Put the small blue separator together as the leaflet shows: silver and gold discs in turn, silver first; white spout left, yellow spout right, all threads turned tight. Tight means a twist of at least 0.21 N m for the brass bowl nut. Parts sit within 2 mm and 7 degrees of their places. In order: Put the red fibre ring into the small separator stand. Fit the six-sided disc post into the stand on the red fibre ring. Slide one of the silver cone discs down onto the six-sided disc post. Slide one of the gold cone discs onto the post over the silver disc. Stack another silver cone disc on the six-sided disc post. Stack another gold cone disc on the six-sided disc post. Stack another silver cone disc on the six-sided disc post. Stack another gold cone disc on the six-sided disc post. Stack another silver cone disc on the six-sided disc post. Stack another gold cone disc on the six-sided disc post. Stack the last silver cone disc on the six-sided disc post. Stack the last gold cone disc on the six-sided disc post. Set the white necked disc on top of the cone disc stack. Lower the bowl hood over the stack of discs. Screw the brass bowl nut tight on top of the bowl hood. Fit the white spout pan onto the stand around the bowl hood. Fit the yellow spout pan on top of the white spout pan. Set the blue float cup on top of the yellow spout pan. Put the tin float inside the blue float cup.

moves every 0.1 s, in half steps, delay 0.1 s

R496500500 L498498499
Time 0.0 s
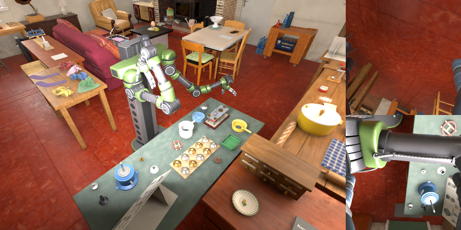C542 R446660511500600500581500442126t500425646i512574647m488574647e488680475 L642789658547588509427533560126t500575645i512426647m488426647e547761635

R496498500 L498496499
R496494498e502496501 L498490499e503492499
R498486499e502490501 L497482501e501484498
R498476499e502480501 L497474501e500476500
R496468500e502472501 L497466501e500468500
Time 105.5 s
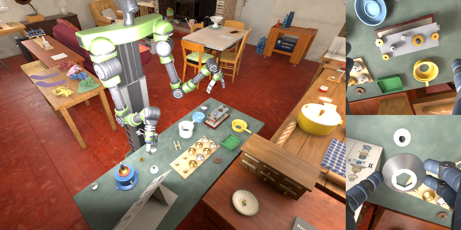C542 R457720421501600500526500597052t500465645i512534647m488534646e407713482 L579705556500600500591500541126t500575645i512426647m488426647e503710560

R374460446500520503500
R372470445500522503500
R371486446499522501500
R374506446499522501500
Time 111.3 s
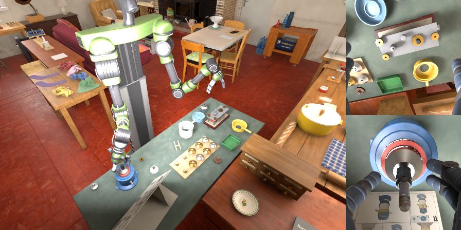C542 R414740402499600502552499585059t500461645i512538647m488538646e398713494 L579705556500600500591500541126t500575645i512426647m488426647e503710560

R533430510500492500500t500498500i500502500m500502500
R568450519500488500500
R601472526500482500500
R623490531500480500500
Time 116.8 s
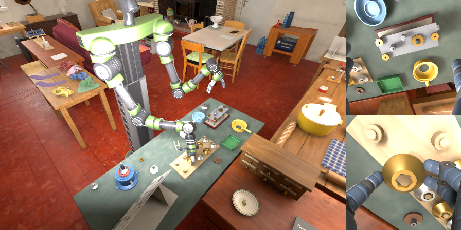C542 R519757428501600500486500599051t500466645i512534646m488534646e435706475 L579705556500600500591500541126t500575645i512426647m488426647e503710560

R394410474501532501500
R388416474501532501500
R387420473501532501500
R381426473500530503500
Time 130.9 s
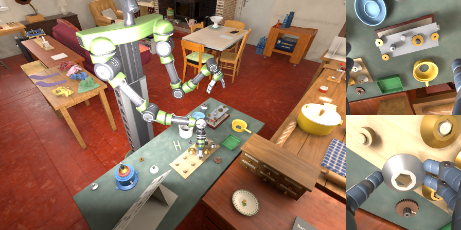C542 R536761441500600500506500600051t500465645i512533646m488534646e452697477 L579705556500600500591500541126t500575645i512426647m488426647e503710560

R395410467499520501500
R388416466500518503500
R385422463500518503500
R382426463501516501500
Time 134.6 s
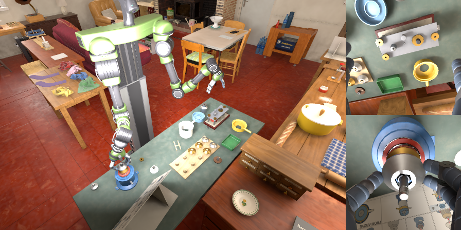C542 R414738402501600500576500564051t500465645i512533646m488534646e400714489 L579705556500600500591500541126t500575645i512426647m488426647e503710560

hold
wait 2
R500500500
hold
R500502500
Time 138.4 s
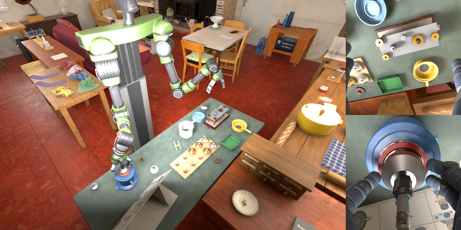C542 R414745403500600500577500564059t500461645i512537646m488537646e399714492 L579705556500600500591500541126t500575645i512426647m488426647e503710560

R500428500
R501418501501498499500
R509406506501490499500
R521398512500482500500t500498500i500502500m500502500
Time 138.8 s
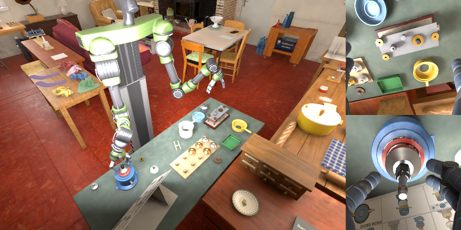C542 R414738403500600500577500564059t500461645i512537646m488537646e400714489 L579705556500600500591500541126t500575645i512426647m488426647e503710560

R550404526500472500500
R580420542500468500500
R604450554500462500500
R617476558500460500500
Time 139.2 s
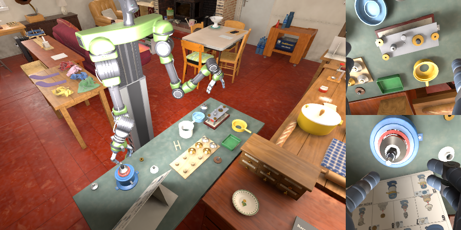C542 R421720406501600500568500574062t500460645i512539646m488539646e403714483 L579705556500600500591500541126t500575645i512426647m488426647e503710560

R622498561501460499500
R624512562501464499500
R621522562501470499500
R621530562501474499500
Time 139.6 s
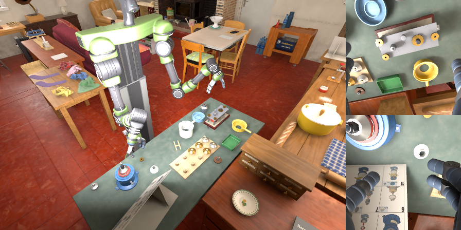C542 R439717414500600499552500586062t500460645i512539646m488539646e404714483 L579705556500600500591500541126t500575645i512426647m488426647e503710560

R620536561501476499500
R621540559501476499500
R619544558501476499500
R618546559501476499500
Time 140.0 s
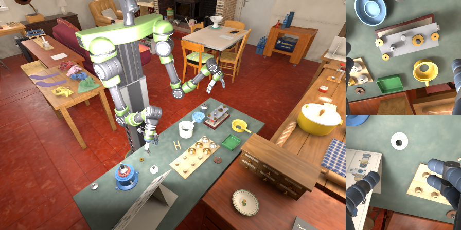C542 R462723426500600500536500593063t500460645i512539646m488539646e408713483 L579705556500600500591500541126t500575645i512426647m488426647e503710560

R617550558501476499500
R617552558500476497500
R615554557500476497500
R614556558500474497500
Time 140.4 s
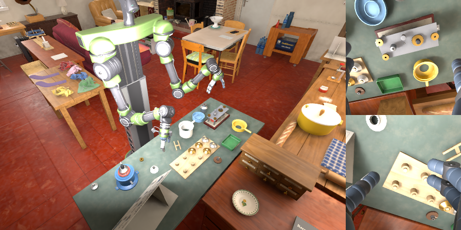C542 R479730434499600500524500597063t500460645i512539646m488539646e414713482 L579705556500600500591500541126t500575645i512426647m488426647e503710560

R612560557501474499500
R612562557501474499500
R611564555501474499500
R610568554500472497500
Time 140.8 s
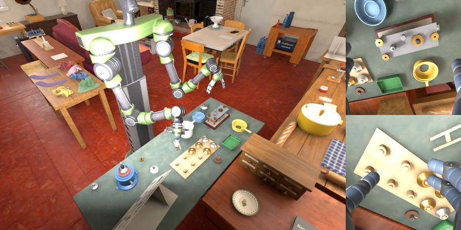C542 R501740445499600500508500600063t500460645i512539646m488539646e423711482 L579705556500600500591500541126t500575645i512426647m488426647e503710560

R605572553500472497500
R598576548500472497500
R573576537501474499500
R546572522501480499500
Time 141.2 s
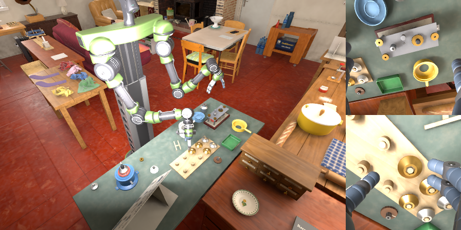C542 R519752454499600500492500600063t500460645i512539646m488539646e433708483 L579705556500600500591500541126t500575645i512426647m488426647e503710560

R518550510501488499500
hold
R500508500
R497502500
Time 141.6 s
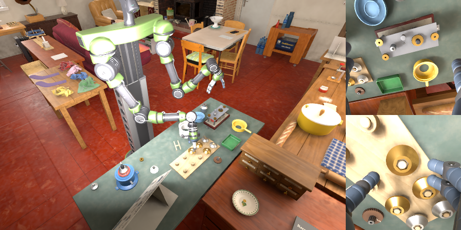C542 R526761457499600500483499598063t500460645i512539646m488539646e437706484 L579705556500600500591500541126t500575645i512426647m488426647e503710560

hold
hold
R499504499499488499500
R499512499499476499500
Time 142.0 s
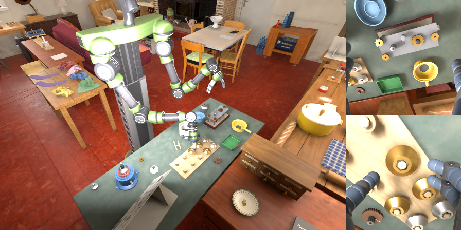C542 R526762457500600501482499598063t500460645i512539646m488539646e437706484 L579705556500600500591500541126t500575645i512426647m488426647e503710560

R496518499500466500500
R496522499501462499500
R496524499501462499500
R499528499501466499500
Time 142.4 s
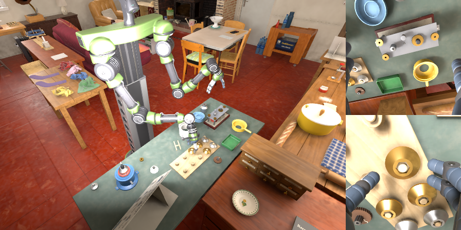C542 R526765457500600501464499593063t500460645i512539646m488539646e434707484 L579705556500600500591500541126t500575645i512426647m488426647e503710560

R499538499500478500500
R497544500
R497534500
R497518500
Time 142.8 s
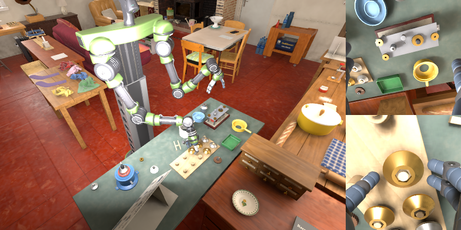C542 R526771457500600501453499588063t500460645i512539646m488539646e432708483 L579705556500600500591500541126t500575645i512426647m488426647e503710560

hold
hold
hold
Rt500504500i500496500m500496500
Rt500505500i500495500m500495500
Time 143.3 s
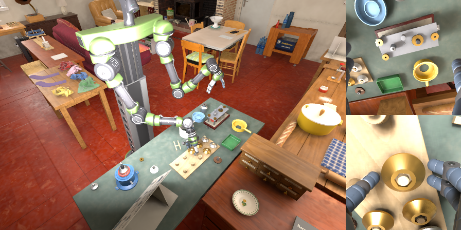C542 R526773457500600501453499588062t500460645i512539646m488539646e432708483 L579705556500600500591500541126t500575645i512426647m488426647e503710560

Rt500505500
Rt500505500i500495500m500495500
Rt500503500i500498500m500498500
Rt500504499i500497500m500498500
hold
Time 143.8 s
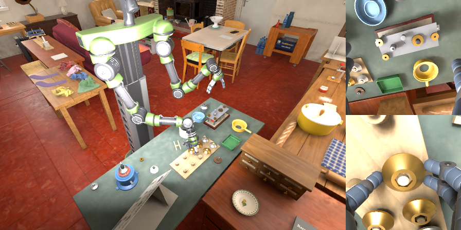C542 R526773457500600501453499588052t500465645i512535646m488534646e432708483 L579705556500600500591500541126t500575645i512426647m488426647e503710560

Rt500505500i500496500m500497500
Rt500504500
hold
Ri500495499
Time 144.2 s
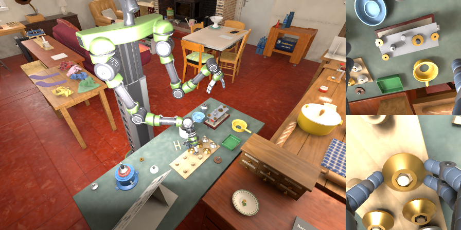C542 R526773457500600501453499588052t500466645i512535647m488534646e432708483 L579705556500600500591500541126t500575645i512426647m488426647e503710560

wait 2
R497472500
R496442499499504499500
R486406495499514499500
R473384488500524500500
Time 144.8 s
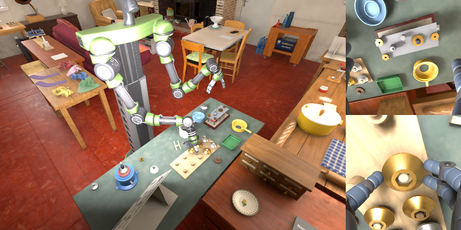C542 R526771457500600501453499588051t500465645i512534646m488533646e432708484 L579705556500600500591500541126t500575645i512426647m488426647e503710560

R452376478500532500500
R435380470500536500500
R419390463500536500500
R408398457501536501500
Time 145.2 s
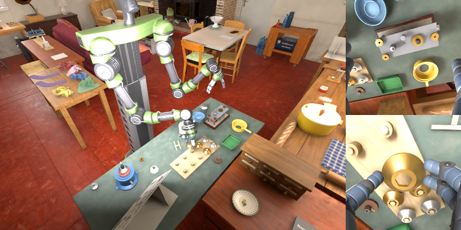C542 R519750454501600500468500595051t500465645i512534646m488533646e429709483 L579705556500600500591500541126t500575645i512426647m488426647e503710560

R400406453501536501500
R395414450500534503500
R389420448500532503500
R385426446500530503500
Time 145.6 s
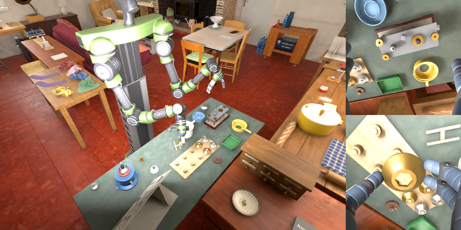C542 R506736447501600501485500599051t500465645i512534646m488533646e423711482 L579705556500600500591500541126t500575645i512426647m488426647e503710560

R383432445500528503500
R382438443499526501500
R379442441499522501500
R376446441499520501500
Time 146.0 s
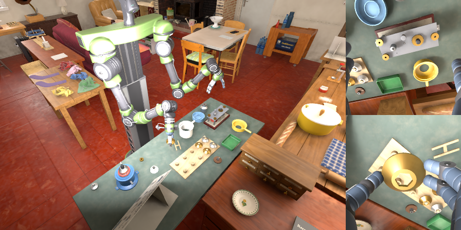C542 R485722437501600500504500600051t500465645i512534646m488533646e417712481 L579705556500600500591500541126t500575645i512426647m488426647e503710560

R375452442500518503500
R373458441499518501500
R372464439500518500500
R371468438499520501500
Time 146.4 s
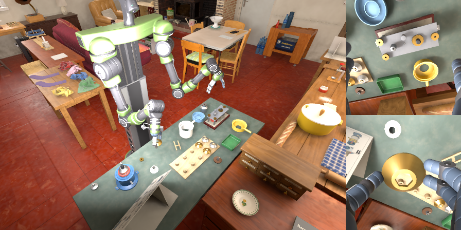C542 R465714427501600500515500599051t500465645i512534646m488533646e411713481 L579705556500600500591500541126t500575645i512426647m488426647e503710560

R371474438500526503500
R371482438500530503500
R378492442499538501500
R385500446499542501500
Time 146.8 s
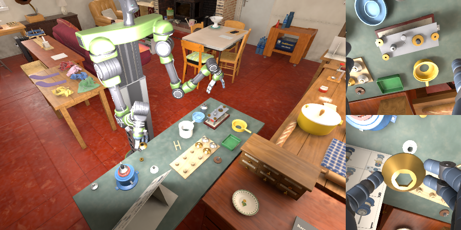C542 R444709417501600500529499596051t500465645i512534646m488533646e407713480 L579705556500600500591500541126t500575645i512426647m488426647e503710560

R396510452499546501500
R406520456499548501500
R418532461499548501500
R426544467500548503500
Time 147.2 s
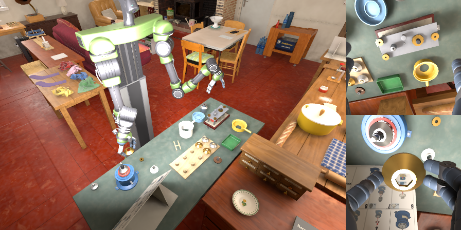C542 R426710408501600500552499586051t500465645i512534646m488533646e405713479 L579705556500600500591500541126t500575645i512426647m488426647e503710560

R440558472500548503500
R453574479499548501500
R470588488499538501500
R483594495499528501500
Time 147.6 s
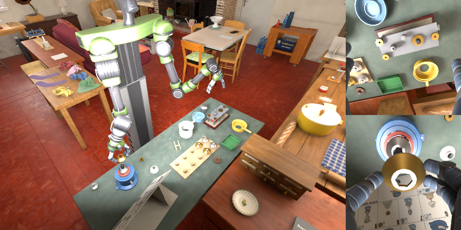C542 R416719403500600500573500568051t500465645i512534646m488533646e403713480 L579705556500600500591500541126t500575645i512426647m488426647e503710560

R494588500
R499572501
R499544501
R499520501
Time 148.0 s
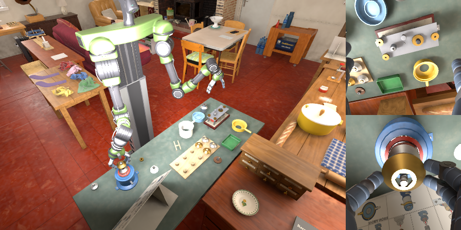C542 R414734402500600500581500558051t500465645i512534646m488533646e401714486 L579705556500600500591500541126t500575645i512426647m488426647e503710560

hold
hold
hold
R499502501500502497500
R497504500500504497500
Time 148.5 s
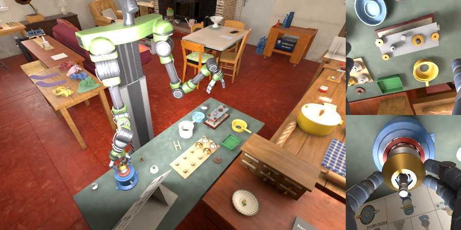C542 R414737402500600500581500558051t500465645i512534646m488533646e400714488 L579705556500600500591500541126t500575645i512426647m488426647e503710560

R497506500
R497506500501504499500
R499506501
hold
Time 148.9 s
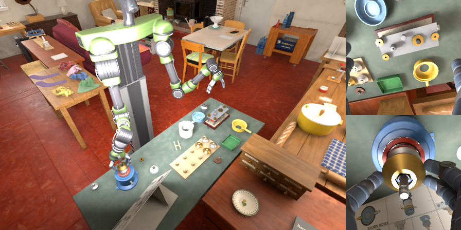C542 R414738402501600500582499557051t500465645i512534646m488533646e400714488 L579705556500600500591500541126t500575645i512426647m488426647e503710560

hold
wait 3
R499500499
hold
R499502499499498499500
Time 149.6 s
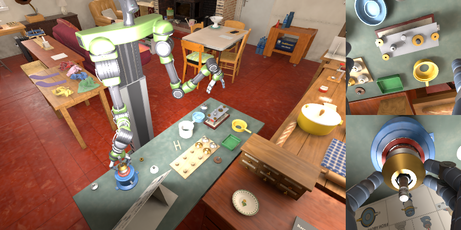C542 R414738402501600500583499556051t500465645i512534646m488533646e400714488 L579705556500600500591500541126t500575645i512426647m488426647e503710560

R499502501499494499500
R499502501500492500500
R499502501500502500500
R499502501500512500500
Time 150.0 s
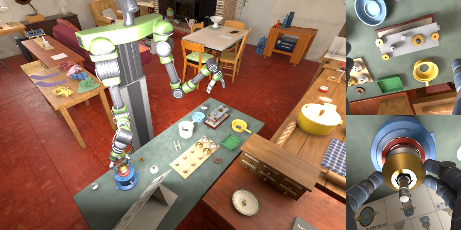C542 R414739402502600500582499558051t500465645i512534646m488533646e400714488 L579705556500600500591500541126t500575645i512426647m488426647e503710560

R499502501500510500500
R499502501500500500500
hold
hold
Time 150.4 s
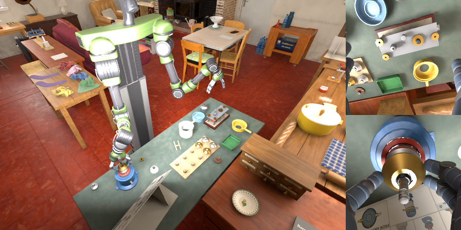C542 R414739402501600500583499555051t500465645i512534646m488533646e400714488 L579705556500600500591500541126t500575645i512426647m488426647e503710560

hold
R497512500
R497524500
R497530500
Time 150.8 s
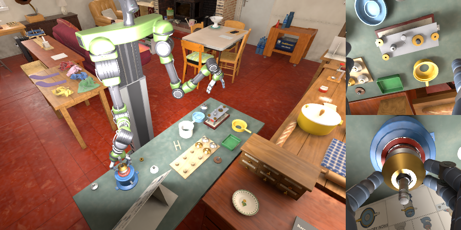C542 R414740402501600500582499557051t500465645i512534646m488533646e400714488 L579705556500600500591500541126t500575645i512426647m488426647e503710560

R499524501t500503500i500497500
R499514501t500501500i500499500m500499500
R499506501t500499500i500501500m500501500
Rt500498500i500502500m500502500
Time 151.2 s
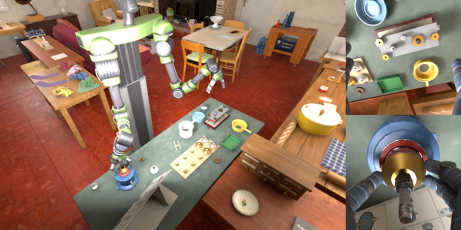C542 R414744402501600500583499556052t500465646i512534647m488533646e400714489 L579705556500600500591500541126t500575645i512426647m488426647e503710560

Rt500497500i500503500m500504500
Rt500497500i500503500
Ri500502500m500503500
hold
hold
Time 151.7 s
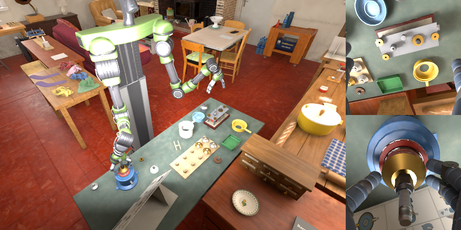C542 R414744402501600500582499557059t500461646i512538646m488537646e400714490 L579705556500600500591500541126t500575645i512426647m488426647e503710560

hold
R499476501
R499450501
R499426501
R500414503500496500500
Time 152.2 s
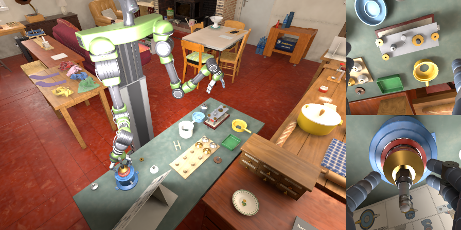C542 R414741402501600500582499557059t500461646i512538646m488538646e400714489 L579705556500600500591500541126t500575645i512426647m488426647e503710560

R514406511500484500500
R533402521500468500500t500498500i500502500m500502500
R560414536500458500500
R583434550501454501500
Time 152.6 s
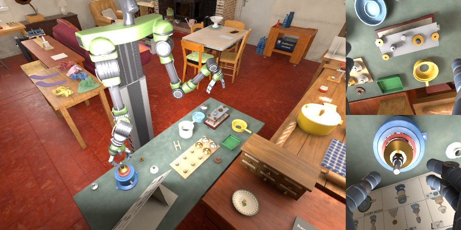C542 R417724404501600500576499565061t500461646i512538646m488538646e402714484 L579705556500600500591500541126t500575645i512426647m488426647e503710560

R600458561501452501500
R610476565501452499500
R614492569501452499500
R618502571501452499500
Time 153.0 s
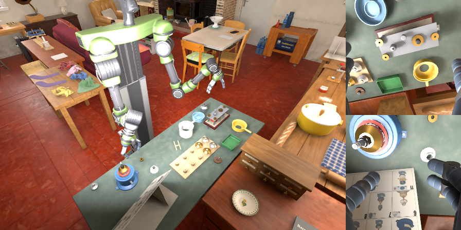C542 R434717414500600500555500583063t500460646i512539646m488539646e403714483 L579705556500600500591500541126t500575645i512426647m488426647e503710560

R620510572501452499500
R620516572501452499500
R620520572501452499500
R620524572501452499500
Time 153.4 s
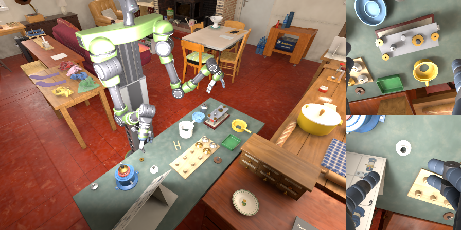C542 R454718426500600500530500595063t500460646i512539646m488539646e404714485 L579705556500600500591500541126t500575645i512426647m488426647e503710560

R618528571500452497500
R618530571500450497500
R617534569501450499500
R617534569501452499500
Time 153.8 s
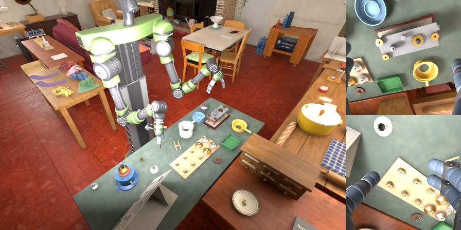C542 R474723437500600500502500600063t500460646i512539646m488539646e407713484 L579705556500600500591500541126t500575645i512426647m488426647e503710560

R615538568501452499500
R615540568503452497500
R614540567501452499500
R614542567500452497500
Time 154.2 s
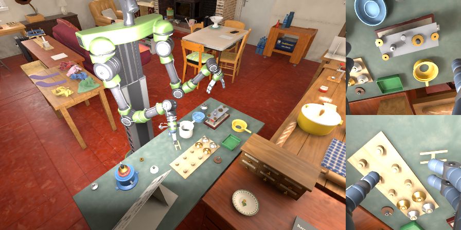C542 R494729449499600501474499597063t500460646i512539646m488539646e414713484 L579705556500600500591500541126t500575645i512426647m488426647e503710560

R613544568500452497500
R611544567501452496500
R611546567503452497500
R611548564501452499500
